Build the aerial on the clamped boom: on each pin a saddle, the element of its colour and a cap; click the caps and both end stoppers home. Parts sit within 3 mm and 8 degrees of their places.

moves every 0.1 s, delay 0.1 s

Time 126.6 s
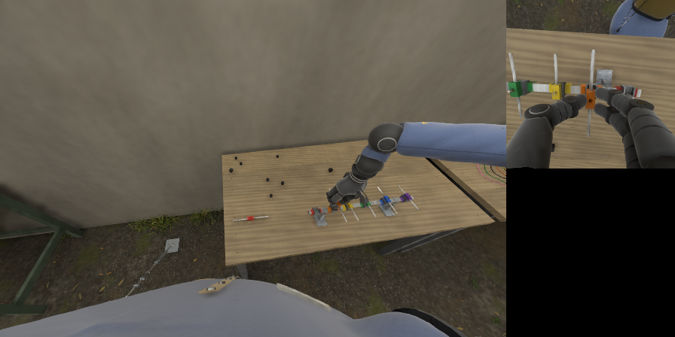C551 R593676340500600500401500486011t500482676i515516678m485517678e679551289

R497501500
R498502499
R499502499
R499502499
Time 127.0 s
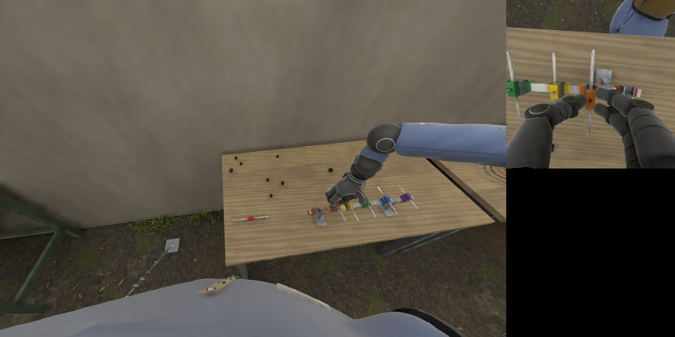C551 R593677340500600500401500486011t500482676i515516678m485517678e679552289

R499503499
R498504499
R499504499
R499504499
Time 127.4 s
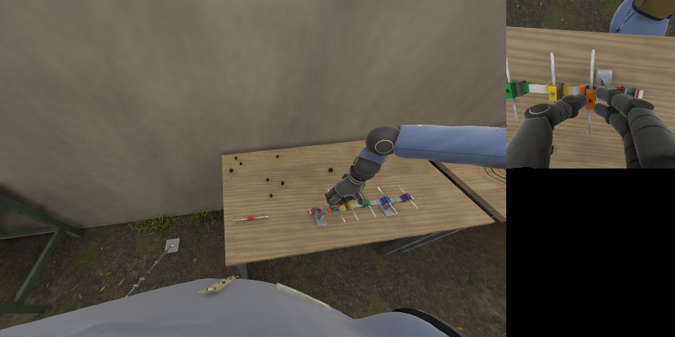C551 R593679340500600500401500486011t500482676i515516678m485517678e678553290

R499505499
R499505499
R499504499
R498504499
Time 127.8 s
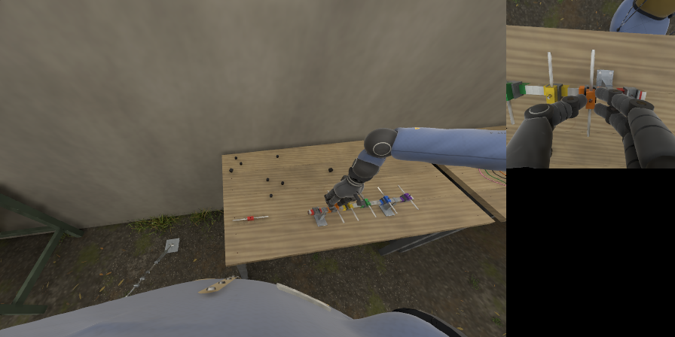C551 R593682340500600500401500486011t500482676i515516678m485517678e678555290

R498504500e500501500
R499505500
hold
R499500499
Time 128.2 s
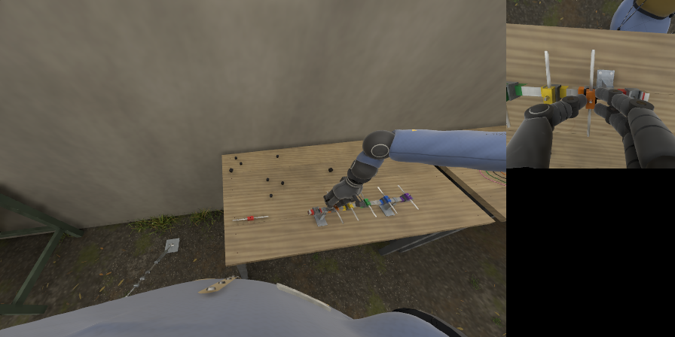C551 R593684340500600500401500486011t500482676i515516678m485517678e678555291

hold
hold
Rt500505498i500495498m500495498
Rt500501500i500498500m500499500
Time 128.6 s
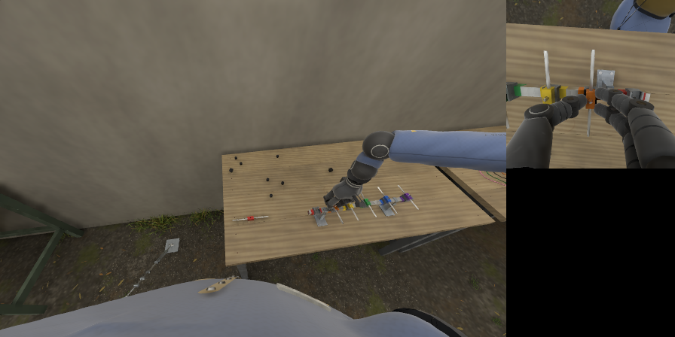C551 R593684340500600500401500486011t500482676i515516678m485517678e678555291

Rt500499500i500501500m500501500
Rt500498500i500503500m500503500
Rt500498500i500503500m500503500
hold
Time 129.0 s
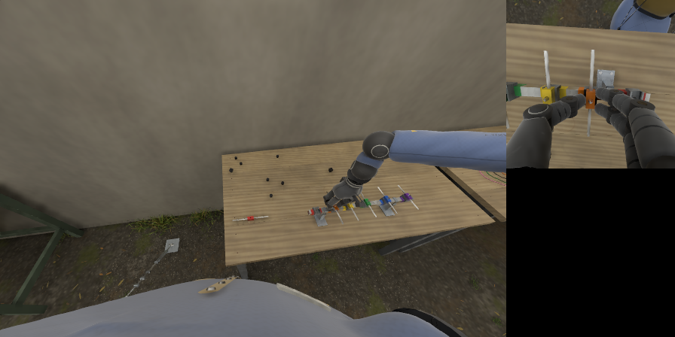C551 R593684340500600500401500486016t500480676i515518678m485519678e678555291

Ri500502500
Rt500499500i500502500m500501500
R498496499t500496500i500504500m500503500
R498486499m500503500
R492476499500499500500
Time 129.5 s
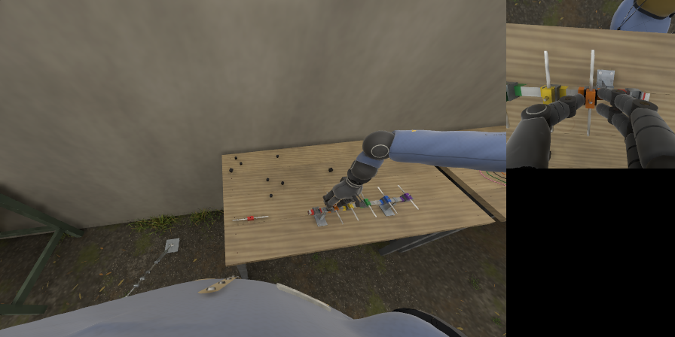C551 R593682340500600500401500486023t500476676i515523678m485522678e678554290

R472473498500494500500
R452479497500487500500m500501500e477490536
R441493497500479499500e470493548
R440504498500473500500e464501550
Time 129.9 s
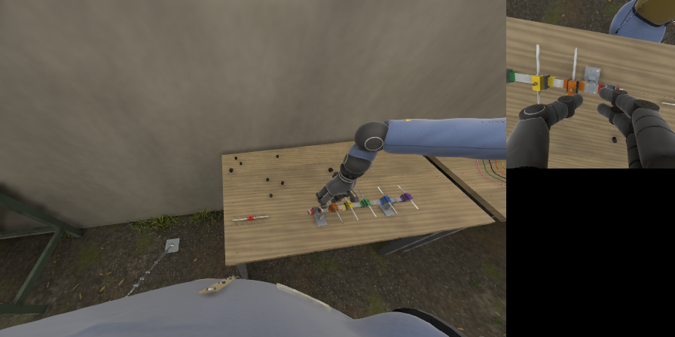C551 R579674340500600500404500473025t500475676i515523678m485523678e673550299

R441512497500470500500
R442514496500470500500
R442514495500470500500
R442513496500470500500
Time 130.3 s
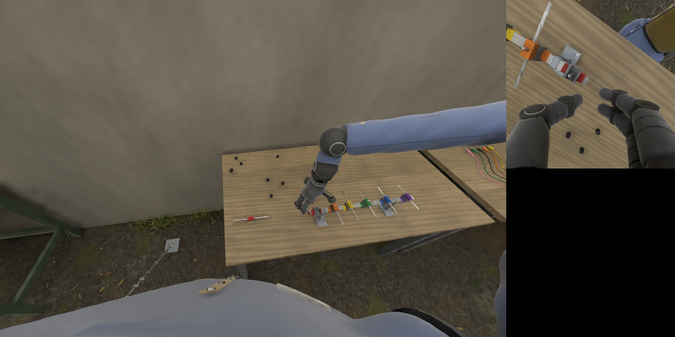C551 R555680338501600500424501435026t500475676i515523678m485524678e655553321

R441513496500470500500
R441513497500471500500
R442514496500471501500
R442514496500470501500e443506532
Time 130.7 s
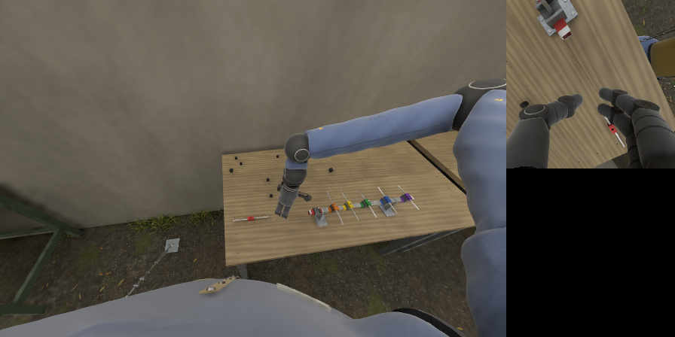C551 R531686336501600500459500409026t500475676i515523678m485524678e633560340

R443513496500470500500
R442513497500471500500
R444514496500476501500
R452512497500482501500
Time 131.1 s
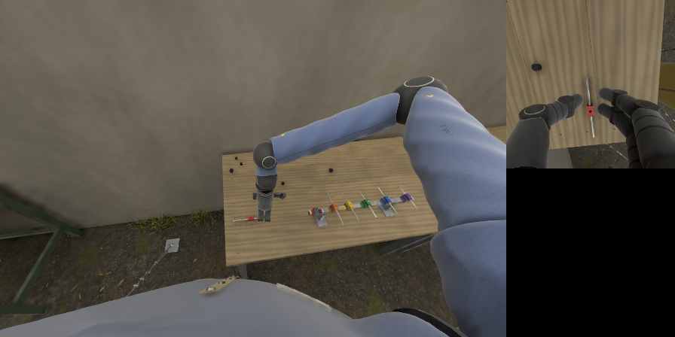C551 R507693335501600500500500400026t500475676i515523678m485524678e606564353

R465513498500490500500
R479513499
R491511499501500501500e493507501
R497508499e500506499
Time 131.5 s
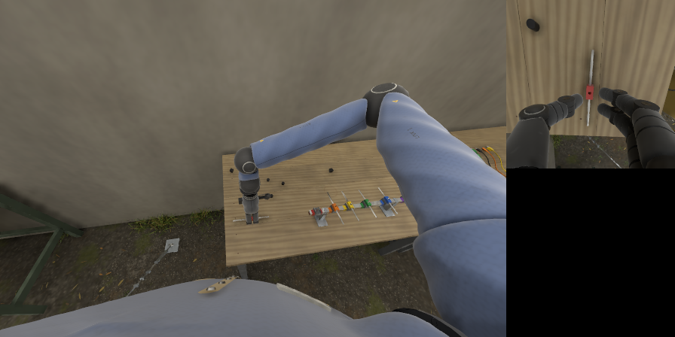C551 R495699334501600499513499401026t500475676i515523678m485524678e591570358

R500505499
R500504499500500500500
R499502499
hold
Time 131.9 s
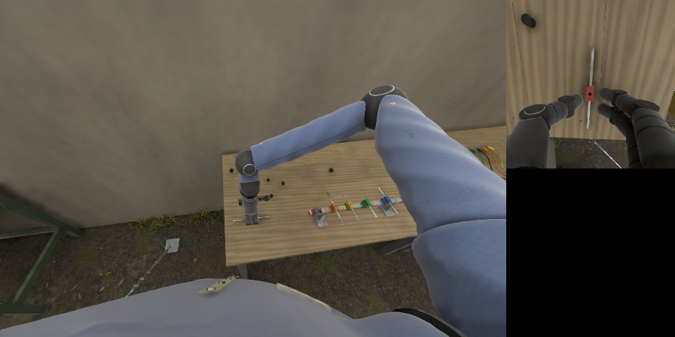C551 R494701334500600500513500401026t500475676i515523678m485524678e590571358

hold
hold
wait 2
R500500499
hold
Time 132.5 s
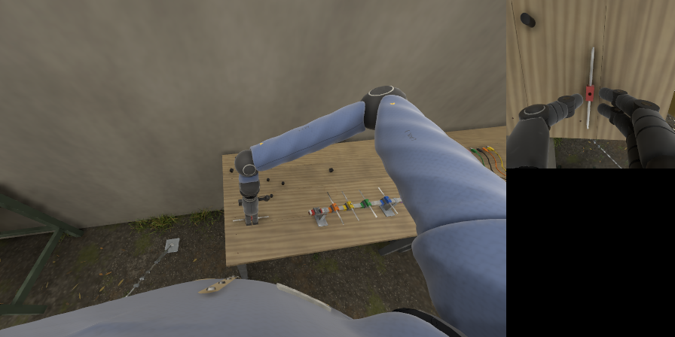C551 R494701334500600500513500401026t500475676i515523678m485524678e590572358

hold
hold
R499502500
R499507500
R499512500
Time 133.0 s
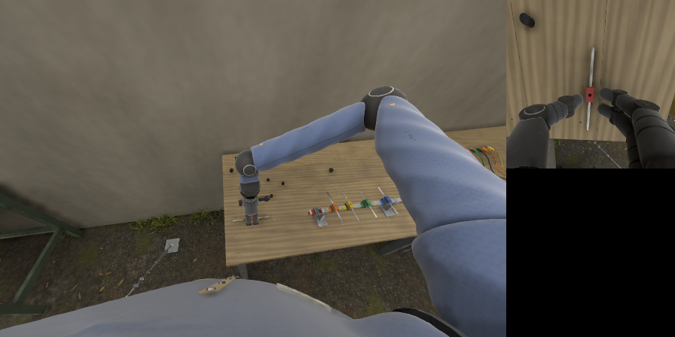C551 R495702334500600500513500401026t500475676i515523678m485524678e590572358

R499515500t500504500i500496500m500496500
R499513500i500495500m500495500
R499509499t500504500i500495500m500495500
R499504499t500504500i500495500m500495500
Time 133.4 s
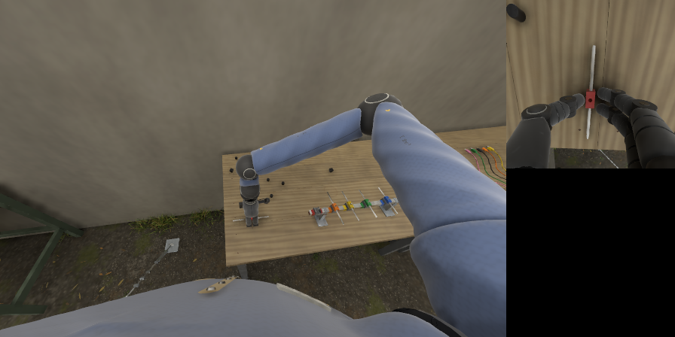C551 R495708335500600500513500401019t500479676i515520678m485520678e590576357

Rt500504500i500495500m500495500
Rt500504500i500495500m500495500
Rt500501499i500498499m500498499
Rt500505498i500496498m500496498
Rt500509496i500494497m500494497
R500498499t500510496i500493497m500493497
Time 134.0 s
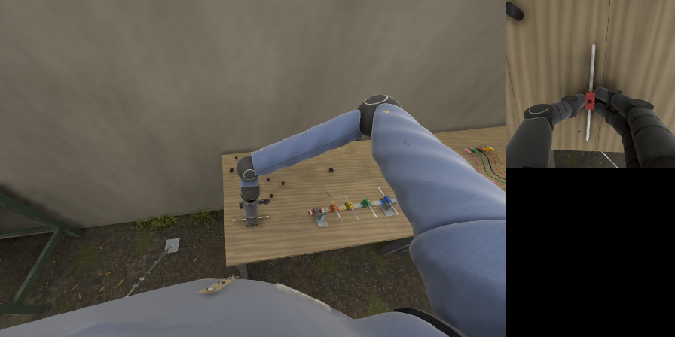C551 R495709335500600500513500401012t500481676i515516678m485516678e590577357

R503489499
R509479499500502500500
R525474499500511500500e531481493
R540474500500520500500e547480487
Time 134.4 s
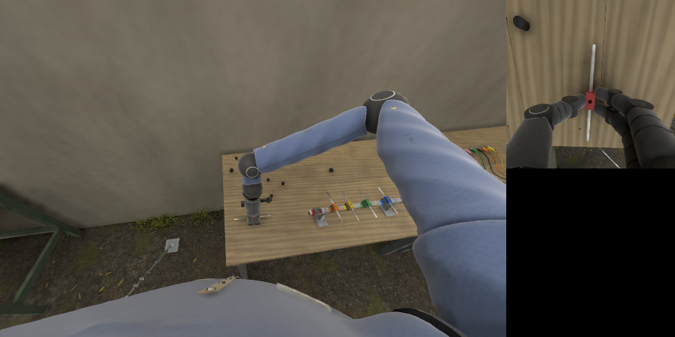C551 R498703334500600500510500401011t500482676i515516678m485516678e593575357

R547476500500526500500e555483482
R546479500500529500500e553484480
R544481499500530500500
R542481500499529500500
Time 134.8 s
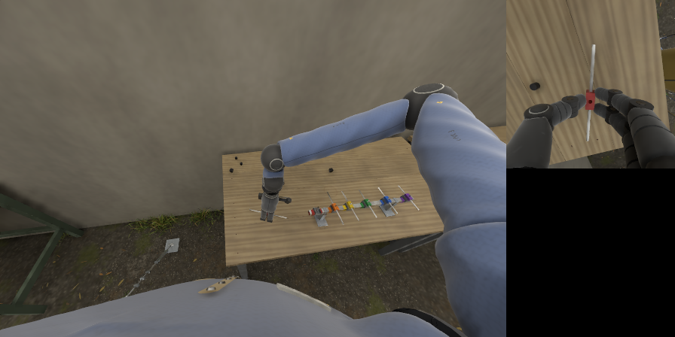C551 R517694335499600501472500404011t500482676i515516678m485516678e613567350

R543480500499529499500
R544480500500529499500
R544480500500530499500e548484469
R545481499500530500500e548484464
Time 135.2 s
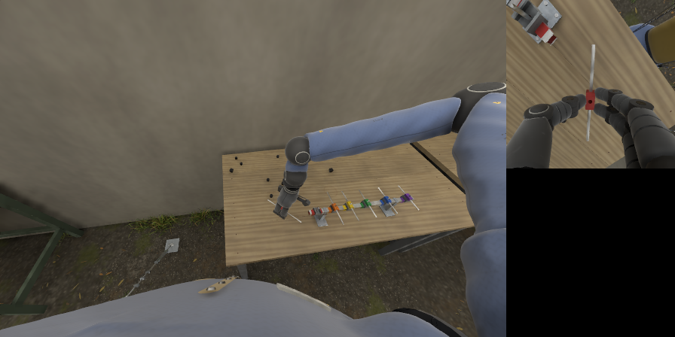C551 R536686335500600500434500425011t500482676i515516678m485516678e633561339

R544481499500529500500
R543481500500529500500
R542481500499529499500
R540481500499526499500e537488461
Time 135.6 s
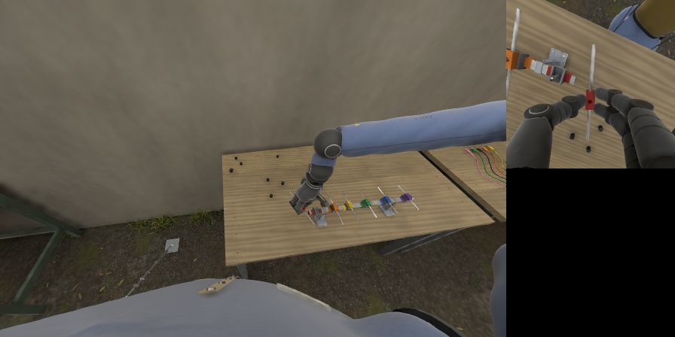C551 R555679336499600501409500459011t500482676i515516678m485516678e652555324

R536484500500520499500e533488463
R531488500500513499500e528491467
R521495499
R512502499
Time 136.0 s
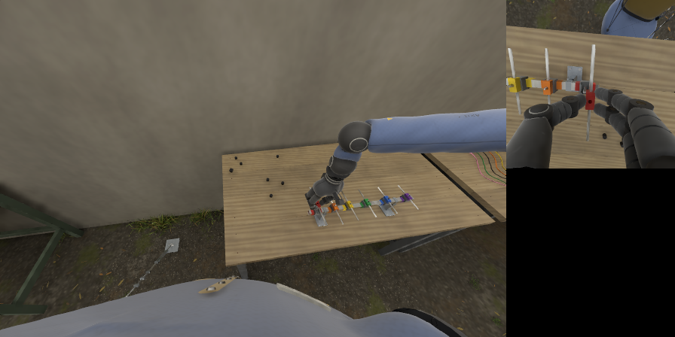C551 R570673336500600500401500485011t500482676i515516678m485516678e665550309

R505505500500500500500
R501505500
R499504499
R498503499
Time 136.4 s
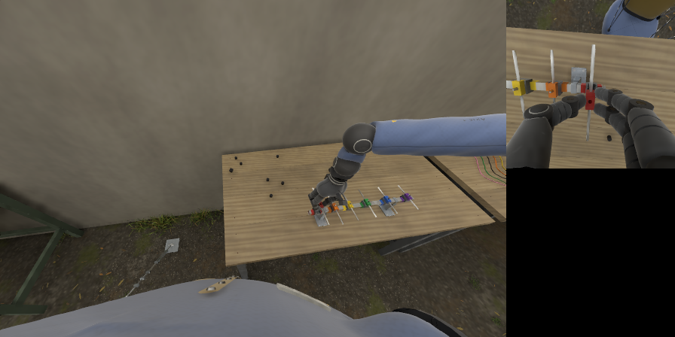C551 R572675336500600500401500485011t500482676i515516678m485516678e668551306

hold
R498500499
hold
hold
hold
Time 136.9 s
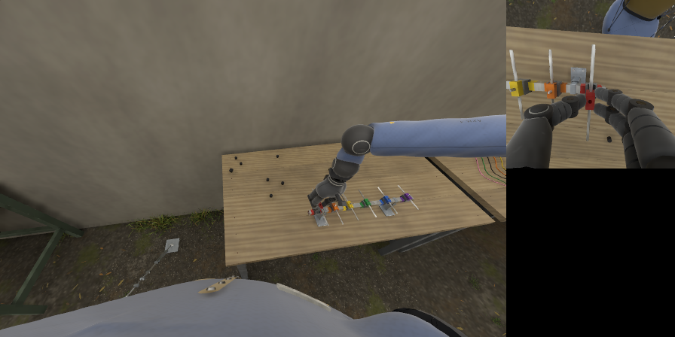C551 R572676337500600500401500485011t500482676i515516678m485516678e668552306

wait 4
R498499498
R497501498
R497502498500501499500
R498502498
R499502499
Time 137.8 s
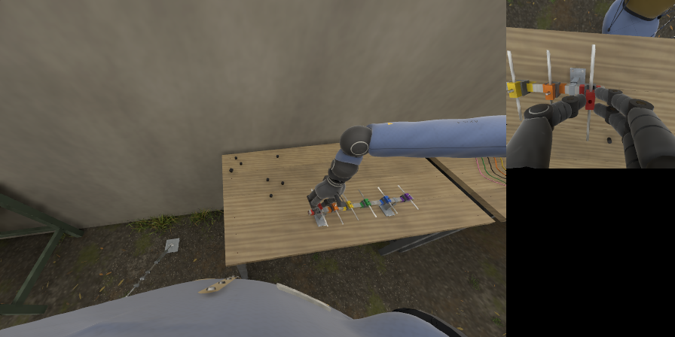C551 R571677336500600500401500486011t500482676i515516678m485516678e667553307

R499502499
R499503499
R499504499
R499504499
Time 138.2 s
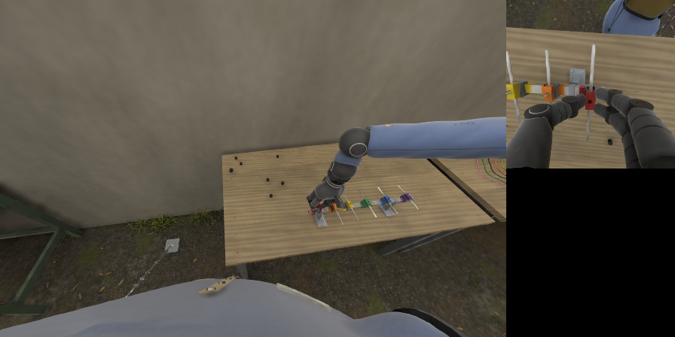C551 R572679336500600500401500486011t500482676i515516678m485516678e667554307

R499504499
R499505499
R498505499
R498505499
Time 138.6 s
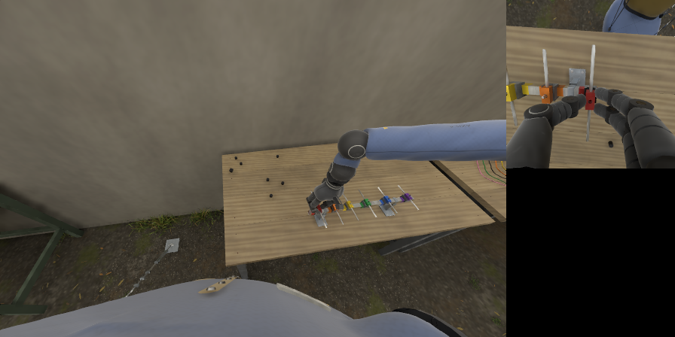C551 R572681336500600500401500486011t500482676i515516678m485516678e667556308

R499504499
R499504499
R499504499
R499503499
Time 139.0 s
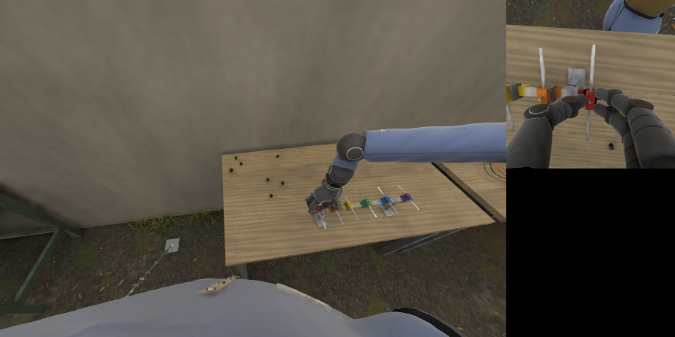C551 R572684336500600500401500486011t500482676i515516678m485516678e667557308

R499501499
hold
hold
Rt500506498i500495499m500495499
Rt500502500i500499500m500499500
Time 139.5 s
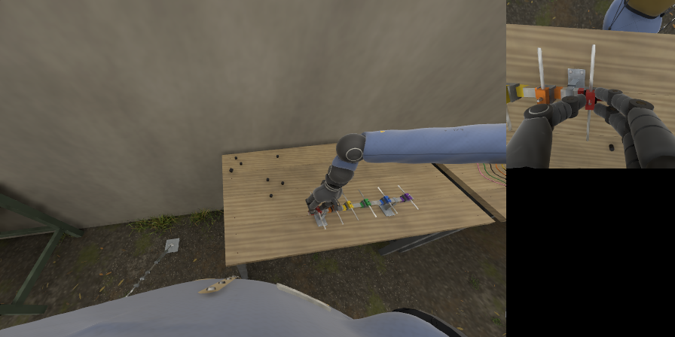C551 R572684336500600500401500486011t500482676i515516678m485516678e667558308

Rt500499500i500501500m500501500
Rt500498500i500502500m500502500
Rt500497500i500503500m500503500
hold
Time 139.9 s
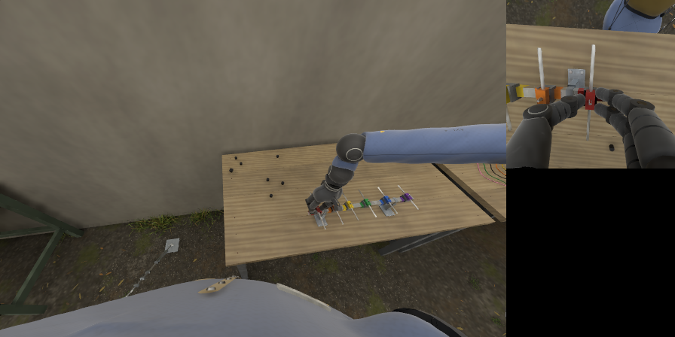C551 R572685336500600500401500486015t500480676i515518678m485517678e667558308

Rt500500499
Rt500500499i500502500m500502500
R498496499t500497500i500504500m500504500e502497498
R497487500
R493479504t500499501i500501500m500501500
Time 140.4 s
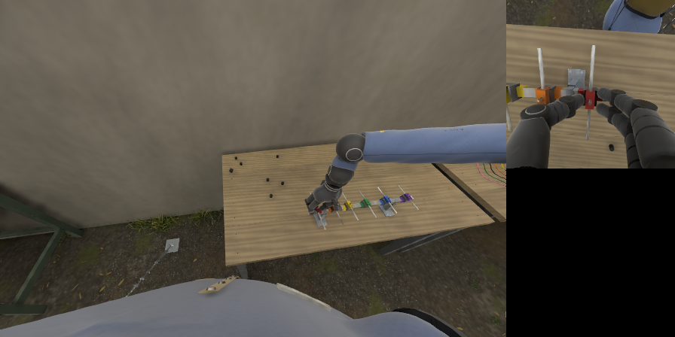C551 R572684336500600500401500486022t500477676i515522678m485522678e667558308

R480478519
R465481535500501500500e473486533
R456492544500502500500e462494542
R454502546500503500500e458503542
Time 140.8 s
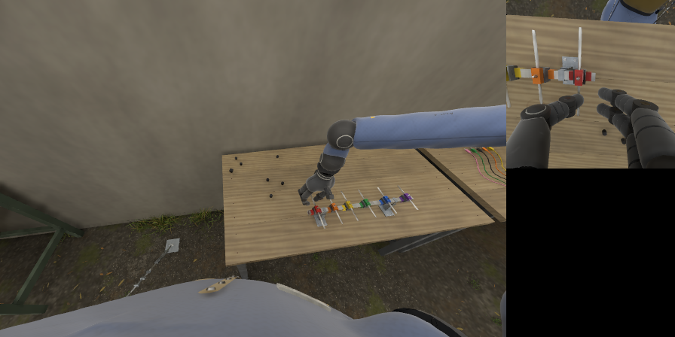C551 R559676349500600500401500487023t500477677i515522678m485522678e655552321

R454507546500504500500e457507540
R455507545501504500500e456508537
R455508544501504500500e456511534
R454509545501503500500
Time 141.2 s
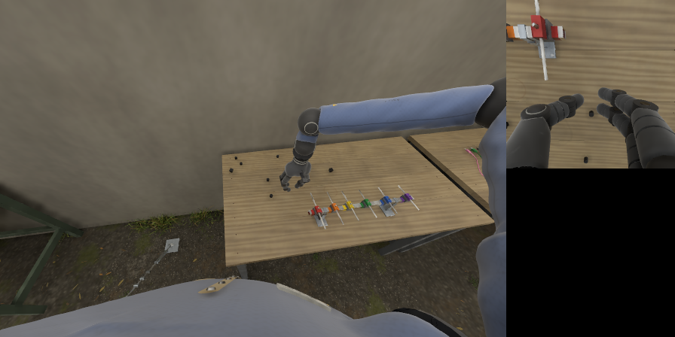C551 R543680365501600499400500492023t500477677i515522678m485522678e641554334

R454509545501503500500e453511530
R454509546501504501500e453509527
R455509545501504501500
R455508546502504500500
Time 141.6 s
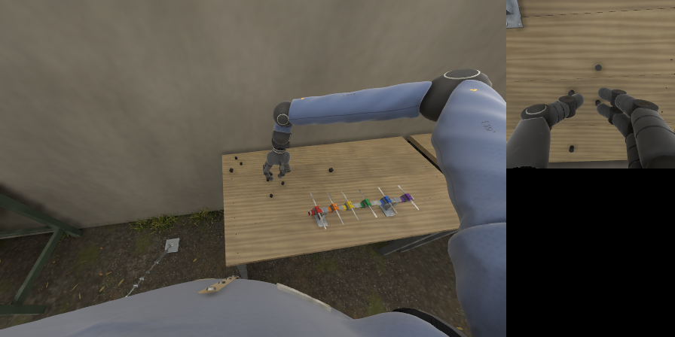C551 R524684384500600498400500497023t500477677i515522678m485522678e620557347

R455508546502504500500
R455508545502504500500e446512519
R455509545501504500500e442510517
R455509546501503500500
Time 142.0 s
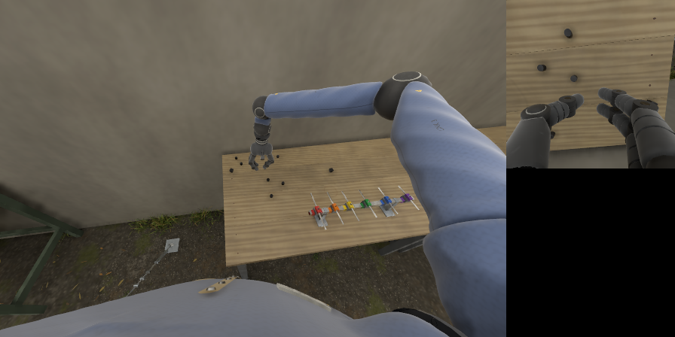C551 R505688404500600499400500503023t500477677i515522678m485522678e597562356

R455509546502503500500
R455509545502504500500
R457508545502504500500
R458508544502503500500
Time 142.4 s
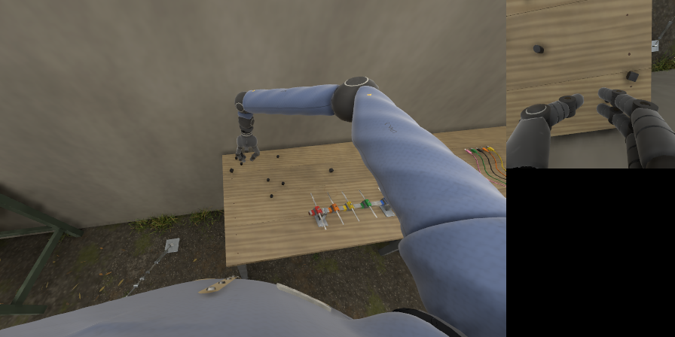C551 R487692423500600498400500508023t500477677i515522678m485522678e571567361

R463509538502502500500
R469508531
R480509521
R490511511
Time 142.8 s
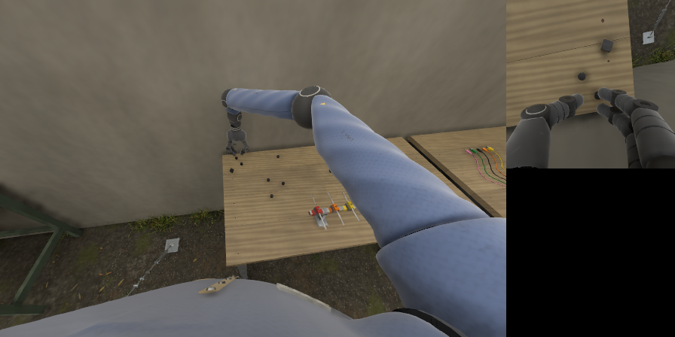C551 R472696438500600499401500511022t500477677i515522678m485522678e542573360

R498510505
R501507501
R501505499
R500504498
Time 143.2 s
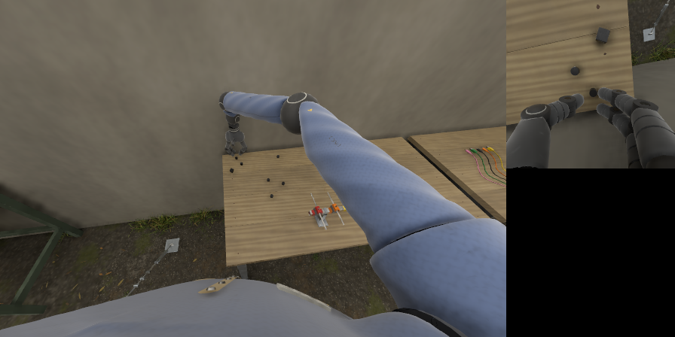C551 R471700441500600500401500511022t500477677i515522678m485522678e534577359

hold
R500500498
hold
hold
hold
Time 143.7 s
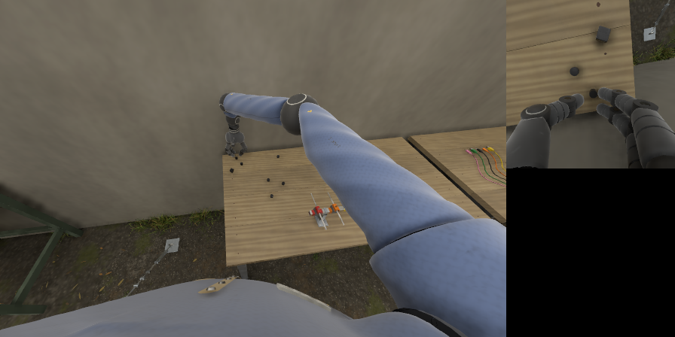C551 R471702441500600500401500511022t500477677i515522678m485522678e534578359

hold
hold
R501499498
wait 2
R500498498
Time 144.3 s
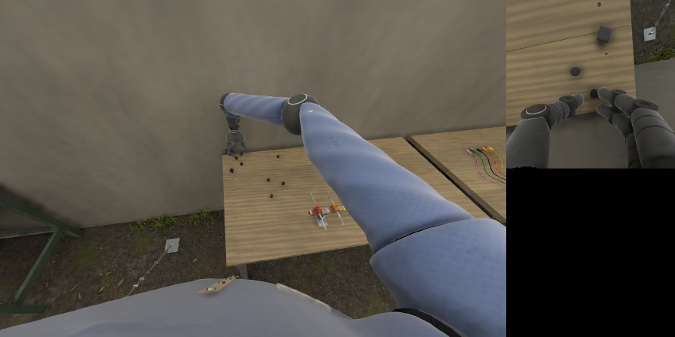C551 R471702440500600500401500511022t500477677i515522678m485522678e534578359

hold
R500499498
R499502499500501500500
R498507499
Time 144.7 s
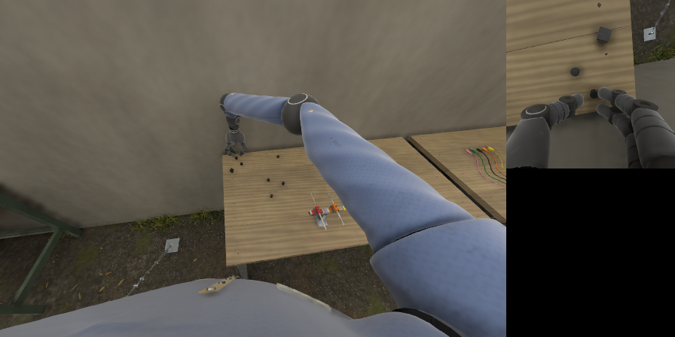C551 R471702440500600500401500511022t500477677i515522678m485522678e534578359

R497513499
R498516499t500505500i500496500m500496500
R499514499i500495500m500495500
R500510498t500505500i500495500m500495500e488508496
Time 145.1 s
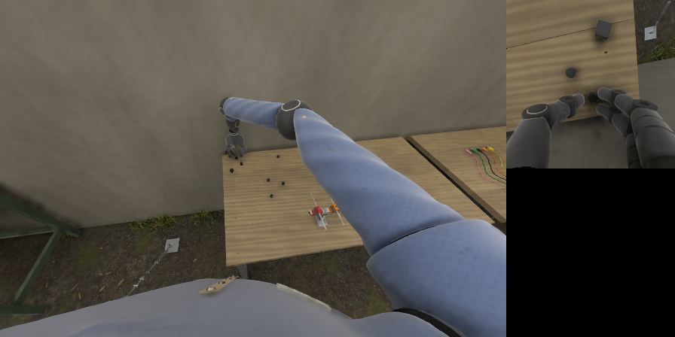C551 R470708441500600500401500512018t500479677i515520678m485520678e530582357

R500505498t500505500i500495500m500495500
Rt500505500i500495500m500495500
Rt500505500i500495500m500495500
Rt500501500i500495500m500499500
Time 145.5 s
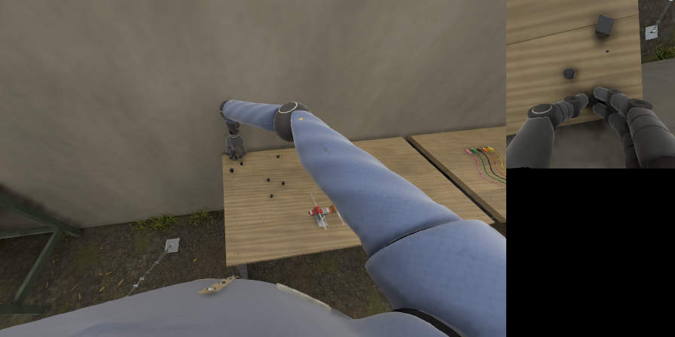C551 R470710441500600500401500511008t500485677i515514678m485515679e529583357

Rt500500499i500494499
Rt500504499i500498499m500496499
R501498497t500508497i500497498m500494498
R504490495t500510497i500497498m500493498
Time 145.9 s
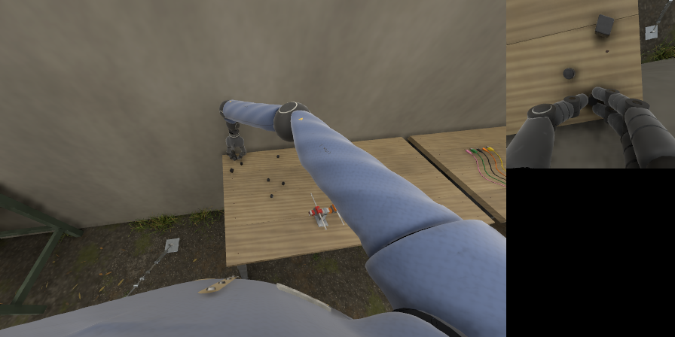C551 R470710441500600500401500511006t500484677i515512678m485514679e529583357

R508481491500499500500i500495498
R517479482500496500500t500508497i500495498m500492497
R526483472499493500500m500491496
R532485466499490500500t500508496i500494498m500490496
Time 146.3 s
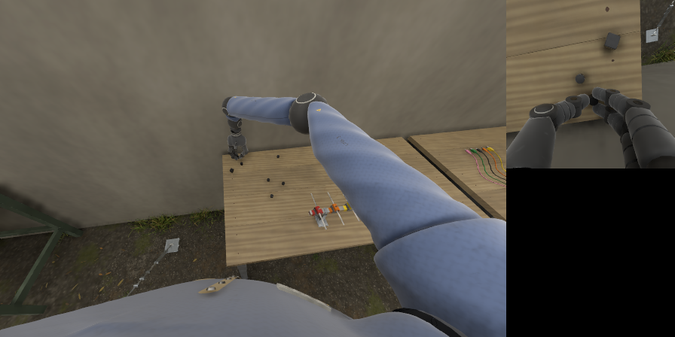C551 R477703434501600501400500506003t500487677i515512678m485514679e547576361

R538485460499483500500
R543485455499477500500e567474499
R546485452499474500500
R546485452499473500500
